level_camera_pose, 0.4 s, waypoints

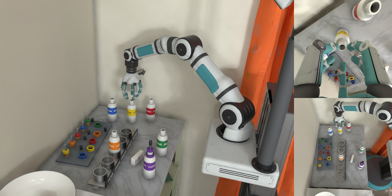R -64 813 1578, 0 100 0, -15 0 -99, 46, tips 0 -31 147, 29 -10 146, 18 25 147, -18 25 147, -29 -9 147. Base. Camera 995, 2 46 89, 100 -4 0
R484703644500600500485500401046t500500500i500500500m500500500r500500500l500500500 B500500500

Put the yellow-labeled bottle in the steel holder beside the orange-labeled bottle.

R484705647500600500485500401046i501500501
